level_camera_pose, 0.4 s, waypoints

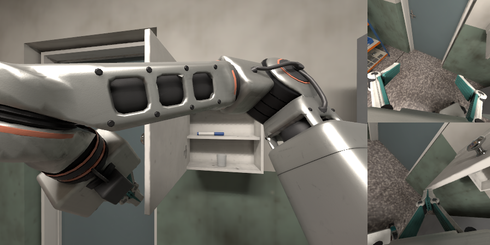R -105 160 322, 11 64 76, 60 -65 47, 0. L -464 33 54, -13 62 77, 99 8 10, 144. Camera 1480, 0 0 100, 100 0 0
R474540330511564576560435547000 L384508264487562577599508510144

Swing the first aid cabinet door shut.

R465543352530558575542421545000 L384508264487562577599507510144
